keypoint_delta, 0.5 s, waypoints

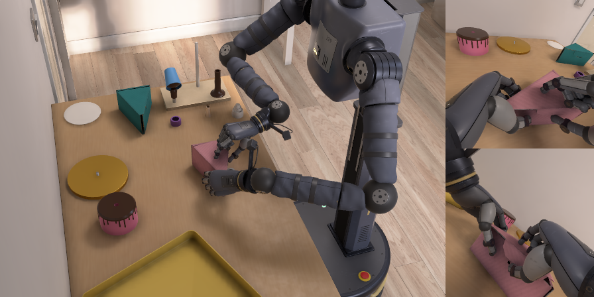R 1 1239 1354, -52 80 -28, -72 -59 -37, 26, tips 15 18 124, 15 75 125, 6 43 71, -10 41 62, -22 40 56. L -16 1268 1304, -11 65 75, 99 0 14, 37, tips 15 -18 125, 20 -72 126, 4 -68 126, -12 -62 121, -28 -65 109. Base. Camera 2167, 0 66 75, 100 0 0

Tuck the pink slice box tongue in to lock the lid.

R480489491523508515543538526t500506500i501495500m500500500r500500500l500500500 L500501500486499498516499503t499481496i500515496m500506499r500503499l500499500
